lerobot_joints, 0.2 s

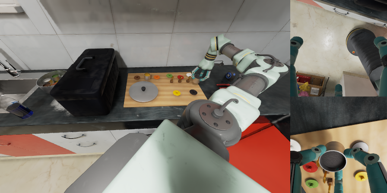R joints 91 108 -89 72 -127 111 13, 168 -764 102, 0 0 -100, -8 100 0, 47, tips 0 -36 147, 17 10 147, -33 19 148. L joints 136 22 -114 61 -102 136 -105, 522 191 435, 0 0 -100, 0 -100 0, 142, tips 0 82 147, 71 -41 147, -71 -41 147. Torso joints 351. Base. Head -48 48. Camera 77 -62 544, 45 -49 -75, -74 -67 0
{"right_j1.pos": 91.1, "right_j2.pos": 107.8, "right_j3.pos": -89.2, "right_j4.pos": 72.0, "right_j5.pos": -127.1, "right_j6.pos": 111.3, "right_j7.pos": 13.3, "right_grip.pos": 33, "right_thumb_x.pos": 0.0, "right_thumb_y.pos": -36.1, "right_thumb_z.pos": 146.6, "right_index_x.pos": 16.7, "right_index_y.pos": 10.5, "right_index_z.pos": 146.9, "right_middle_x.pos": -33.4, "right_middle_y.pos": 19.2, "right_middle_z.pos": 147.5, "left_j1.pos": 135.5, "left_j2.pos": 22.2, "left_j3.pos": -113.6, "left_j4.pos": 61.4, "left_j5.pos": -102.2, "left_j6.pos": 135.5, "left_j7.pos": -104.7, "left_grip.pos": 100, "left_thumb_x.pos": 0.0, "left_thumb_y.pos": 82.0, "left_thumb_z.pos": 146.6, "left_index_x.pos": 71.1, "left_index_y.pos": -41.0, "left_index_z.pos": 146.5, "left_middle_x.pos": -71.1, "left_middle_y.pos": -41.0, "left_middle_z.pos": 146.5, "t1.pos": 351.1, "forward.pos": 0.0, "left.pos": 0.0, "turn_left.pos": 0.0, "pan.pos": -47.9, "tilt.pos": 48.0}

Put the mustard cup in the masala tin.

{"right_j1.pos": 86.3, "right_j2.pos": 108.6, "right_j3.pos": -77.2, "right_j4.pos": 81.1, "right_j5.pos": -132.9, "right_j6.pos": 122.9, "right_j7.pos": 17.4, "right_grip.pos": 23, "right_thumb_x.pos": 0.0, "right_thumb_y.pos": -23.4, "right_thumb_z.pos": 143.4, "right_index_x.pos": 8.5, "right_index_y.pos": 4.8, "right_index_z.pos": 142.7, "right_middle_x.pos": -21.9, "right_middle_y.pos": 8.8, "right_middle_z.pos": 143.8, "left_j1.pos": 135.5, "left_j2.pos": 22.2, "left_j3.pos": -113.7, "left_j4.pos": 61.3, "left_j5.pos": -102.2, "left_j6.pos": 135.5, "left_j7.pos": -104.7, "left_grip.pos": 100, "left_thumb_x.pos": 0.0, "left_thumb_y.pos": 82.0, "left_thumb_z.pos": 146.6, "left_index_x.pos": 71.1, "left_index_y.pos": -41.0, "left_index_z.pos": 146.5, "left_middle_x.pos": -71.1, "left_middle_y.pos": -41.0, "left_middle_z.pos": 146.5, "t1.pos": 351.0, "forward.pos": 0.0, "left.pos": 0.0, "turn_left.pos": 0.0, "pan.pos": -47.9, "tilt.pos": 48.0}
